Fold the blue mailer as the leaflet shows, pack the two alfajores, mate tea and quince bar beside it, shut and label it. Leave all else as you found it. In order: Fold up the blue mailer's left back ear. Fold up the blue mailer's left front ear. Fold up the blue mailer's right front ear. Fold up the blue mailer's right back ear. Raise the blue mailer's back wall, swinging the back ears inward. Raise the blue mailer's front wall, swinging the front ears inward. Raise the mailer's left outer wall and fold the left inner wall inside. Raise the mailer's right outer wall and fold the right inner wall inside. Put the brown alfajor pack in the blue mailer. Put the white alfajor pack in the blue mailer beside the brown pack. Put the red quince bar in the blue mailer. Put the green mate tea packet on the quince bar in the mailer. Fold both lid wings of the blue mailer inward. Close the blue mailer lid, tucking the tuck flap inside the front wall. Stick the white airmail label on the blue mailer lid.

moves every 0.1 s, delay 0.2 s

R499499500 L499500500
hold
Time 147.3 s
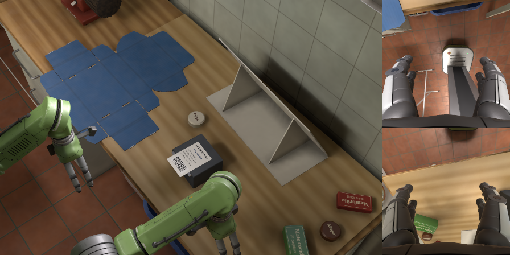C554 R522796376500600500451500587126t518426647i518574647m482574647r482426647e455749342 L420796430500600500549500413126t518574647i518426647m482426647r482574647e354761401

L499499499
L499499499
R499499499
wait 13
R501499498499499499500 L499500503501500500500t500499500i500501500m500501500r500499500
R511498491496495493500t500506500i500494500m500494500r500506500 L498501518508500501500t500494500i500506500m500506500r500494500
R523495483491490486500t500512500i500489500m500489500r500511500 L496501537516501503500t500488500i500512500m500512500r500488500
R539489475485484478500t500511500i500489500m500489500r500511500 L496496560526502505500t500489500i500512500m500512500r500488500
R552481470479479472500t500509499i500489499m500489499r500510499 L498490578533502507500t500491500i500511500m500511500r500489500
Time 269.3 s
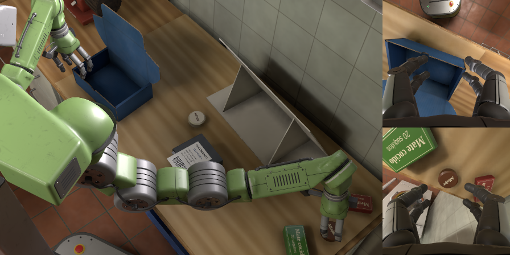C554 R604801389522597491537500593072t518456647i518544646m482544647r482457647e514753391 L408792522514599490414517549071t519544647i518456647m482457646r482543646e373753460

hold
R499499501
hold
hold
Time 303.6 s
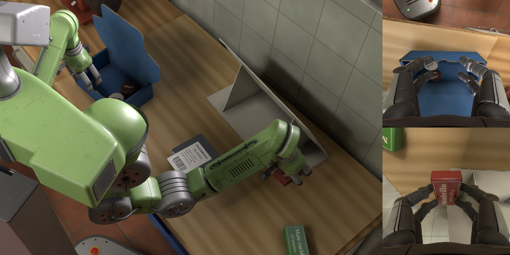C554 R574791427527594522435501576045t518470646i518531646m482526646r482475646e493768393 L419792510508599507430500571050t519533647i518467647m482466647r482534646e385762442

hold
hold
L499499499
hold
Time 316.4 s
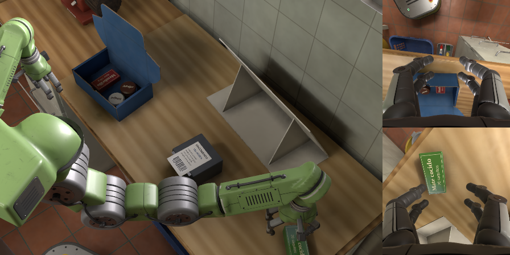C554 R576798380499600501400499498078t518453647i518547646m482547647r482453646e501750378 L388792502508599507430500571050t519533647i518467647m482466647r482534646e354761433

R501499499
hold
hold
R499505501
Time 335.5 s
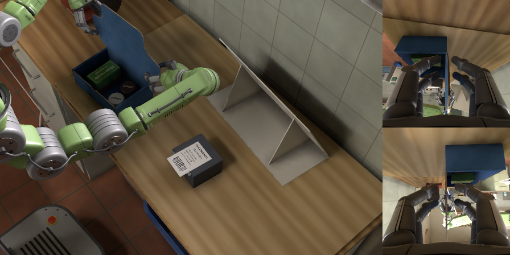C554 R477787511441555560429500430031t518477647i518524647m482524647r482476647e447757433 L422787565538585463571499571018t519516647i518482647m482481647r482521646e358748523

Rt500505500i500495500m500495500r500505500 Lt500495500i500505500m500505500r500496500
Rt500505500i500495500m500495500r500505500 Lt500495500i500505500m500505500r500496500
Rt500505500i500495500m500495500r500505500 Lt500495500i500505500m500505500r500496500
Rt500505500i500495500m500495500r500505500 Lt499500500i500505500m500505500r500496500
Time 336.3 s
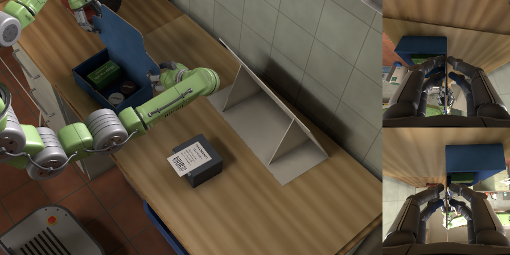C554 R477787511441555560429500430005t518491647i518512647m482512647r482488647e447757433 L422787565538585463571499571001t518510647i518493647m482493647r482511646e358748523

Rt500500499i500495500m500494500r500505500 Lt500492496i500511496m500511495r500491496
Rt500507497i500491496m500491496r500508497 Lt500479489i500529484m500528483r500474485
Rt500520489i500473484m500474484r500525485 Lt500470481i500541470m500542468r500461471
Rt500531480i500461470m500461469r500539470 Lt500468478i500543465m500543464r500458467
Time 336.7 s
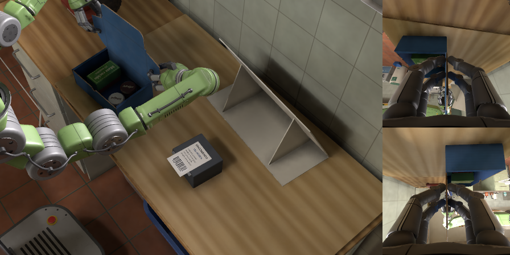C554 R477787511441555560429500430000t518492647i518508648m482508648r482492647e447757433 L422787565538585463571499571000t519508646i518493646m482494647r482509646e358748523

Rt500533477i500458466m500458465r500542466 Li500542466
Rm500459466 L498498500m500542465
L497497500t500469479r500459468
Rm500459467
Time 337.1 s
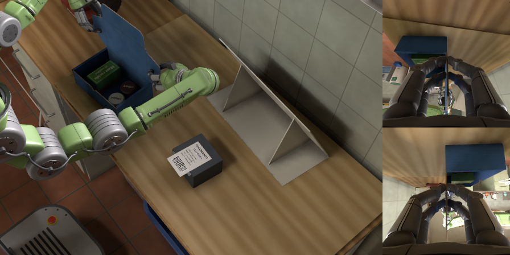C554 R476788511441555560429500430000t518495646i518507646m482506646r482494646e447757433 L422787565538585463571499571000t519507646i518495646m482496646r482508646e358748523

Rt500531478
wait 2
R496499495500509500500 L496498497500491500500
R493499493500518500500 L493498494500482500500
R490499491501521500500 L491498491500478499500
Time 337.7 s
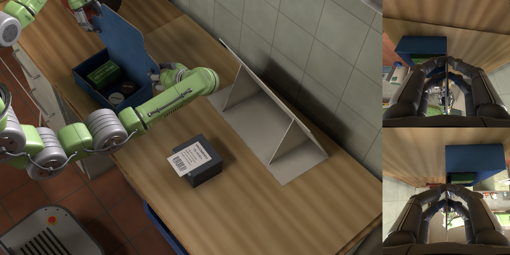C554 R476787511441555560429500430000t518495646i518507646m482506646r482494646e447757433 L422787565538585463571499571000t519507646i518495646m482496646r482508646e358748523

R490499491501522500500 L492498491500478499500
R490499493501522500500 L495498491499477500500
R491500496500522500500 L497499492499477500500
R491500497500523501500 L498499492499477499500
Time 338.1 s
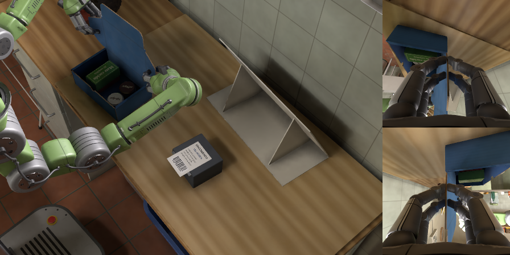C554 R473787509461555574412501452000t518495646i518506646m482506646r482494646e433769424 L420787562547585476548499588000t519507646i518495646m482496646r482508646e352755514

R490499497501523501500 L497499491500478499500
R489500497501522500500 L497498490500478499500
R489500498501522500500 L498498489499478499500
R490500499501522501500 L500499490499478499500
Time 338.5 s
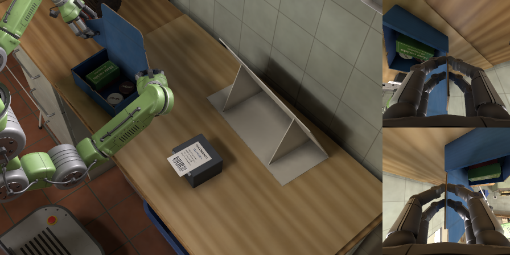C554 R470787508486555582401501483000t518494646i518506646m482506646r482494646e417776416 L419787559552585492516499599000t519507646i518495645m482496646r482508646e347761504

R490500500501522501500 L501499490500478499500
R490500501501522500500i500459468m500458466r500540468 L501499490500478499500
R490500502501523500500 L502499490499477499500
R490500503501523501500 L503499491499477499500
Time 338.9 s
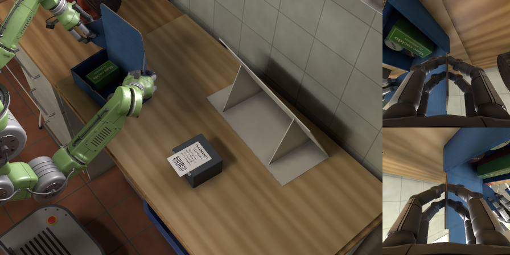C554 R467787508513555583401501515000t518494646i518506646m482506646r482495645e404780409 L419787556552585509484499599000t519507646i518495645m482495646r482507646e343765494

R491500503501522501500 L503499491500478499500
R491500504501522500500 L504499492500478499500
R491500505501522500500e498499499 L505499492500478499500e503505493
R492499505501522500500 L505499492499478499500
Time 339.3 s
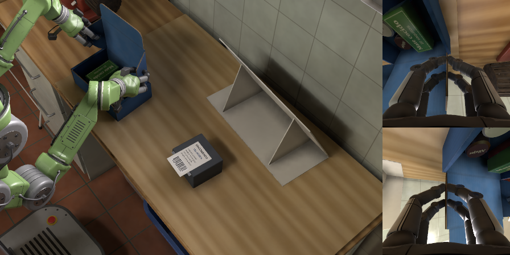C554 R463788509539554574411501546000t518494646i518506646m482507646r482495645e397780404 L420787553547585526453499588000t519507646i518495645m482495646r482507646e341766487

R493500504502521500500 L504500491500479498500
R493503500507514495500 L499504491505487494500
R492507494511506490500 L493508490510495489500
R492509489513500487500 L490508490513500486500
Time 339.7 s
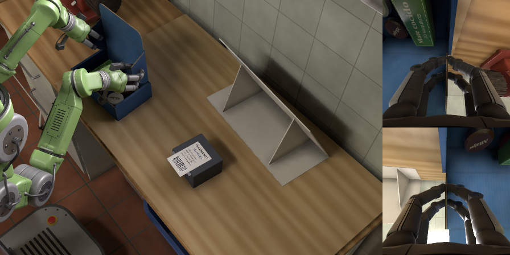C554 R461788511560554559429501571000t518494646i518506646m482506646r482495645e397780406 L422787550537584539427500569000t519507646i518495646m482495646r482507646e343768484

R493510489514498487500 L489509491513502486500
R495511490514497487500 L490510493513503487500
R496513491513497486500 L491512494514504488500
R497513491512495485500 L492513496515505489500
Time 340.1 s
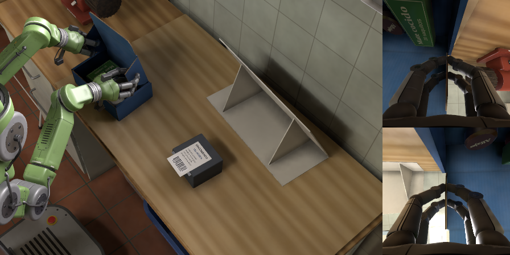C554 R457791508570529566432500573000t518494646i518506646m482507646r482495645e393785392 L419790546551566555426502567000t519507646i518495646m482495646r482507645e325778471

R497512492510494486500 L492511496514505490500
R498508495506496492500 L494507497509503493500
Lt500470480r500459467
R500501498
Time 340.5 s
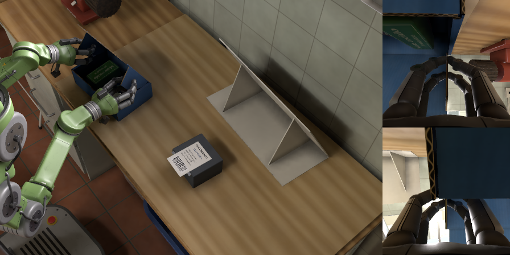C554 R456795506568506573427503568000t518495646i518506646m482506646r482495646e391789386 L416794545563548561431498572000t519507646i518495646m482495646r482507646e315781465

R500500499501500500500
hold
R500500498
hold
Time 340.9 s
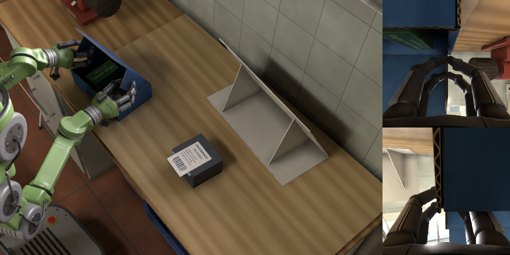C554 R456796505567503574426504567000t518495646i518506646m482506646r482495646e391790386 L416795545564545562431498573000t519507646i518495646m482495646r482507645e313781463

R500500499
Lt500484492i500524486m500525486r500477487
Lt500499500i500501500m500501500r500499500
Lt500501500i500499500m500499500r500501500
Lt500501500i500499500r500501500
R500500499 Lt500501499i500498499m500499499r500501499
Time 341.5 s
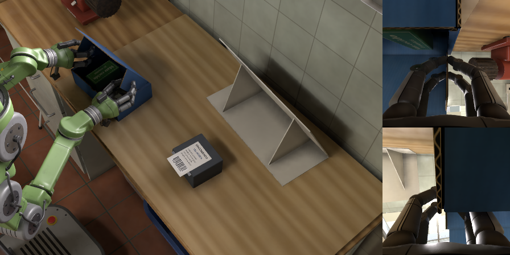C554 R456796505568503574426504567000t518495646i518506646m482506646r482495646e391790386 L416795545564545562431498573000t519509647i518494646m482494647r482509646e313781463

Lt500501499m500499499r500502499
Lt500508499i500490500m500489499r500509499
Lt500515500i500484501m500483500r500514501
Lt500517500i500481501m500481500r500516501
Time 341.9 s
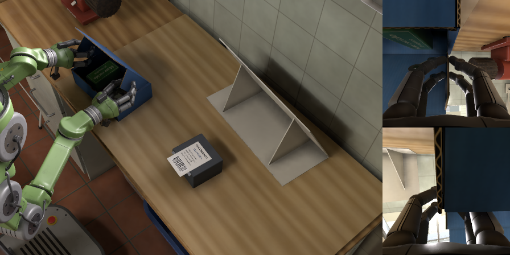C554 R456796505568503574426504567000t518495646i518506646m482507646r482495645e391790386 L416795545564545562431498573003t519511647i518493645m482492646r482511646e313781463

Lt500510501r500511501
Lt500503500
hold
L495496495
